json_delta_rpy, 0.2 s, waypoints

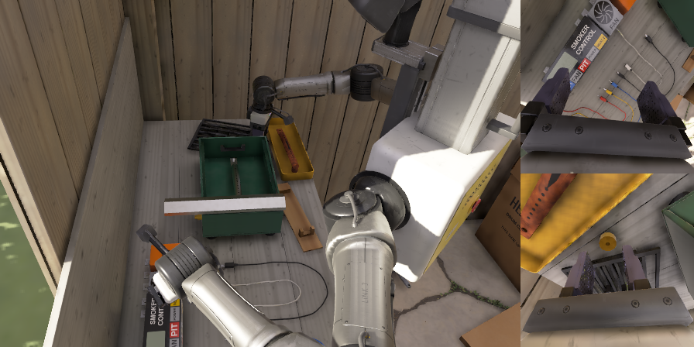R 621 -173 65, 0 0 -100, -41 91 0, 41. L 240 483 249, 40 -23 -89, -20 -97 16, 94. Base. Camera -161 768 965, 47 -58 -66, -74 -67 6

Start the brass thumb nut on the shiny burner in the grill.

{"right": {"position": {"x": -0.7, "y": 0.7, "z": -19.0}, "rotation": {"roll": 0.0, "pitch": 0.1, "yaw": 0.0}}, "left": {"position": {"x": -0.3, "y": 0.2, "z": 0.0}}}
